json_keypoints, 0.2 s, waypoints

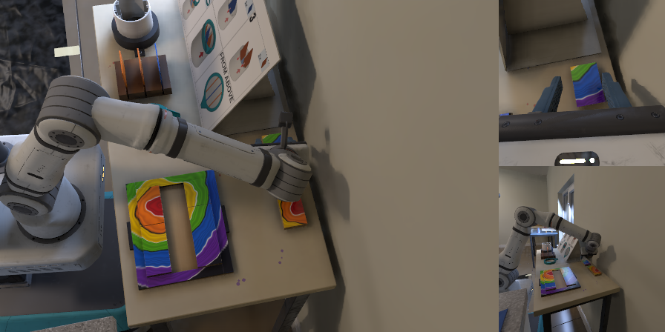R 586 27 62, 2 68 -73, 100 -1 2, 56. Camera 446 -528 1138, 7 42 -90, 100 -8 4
{"arm": {"points": [583.9, -54.6, 149.7, 548.2, 27.6, 61.3, 624.3, 27.2, 62.9]}}

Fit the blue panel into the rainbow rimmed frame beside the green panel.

{"arm": {"points": [598.4, -48.5, 146.1, 553.8, 27.9, 56.5, 629.6, 35.4, 57.5]}}
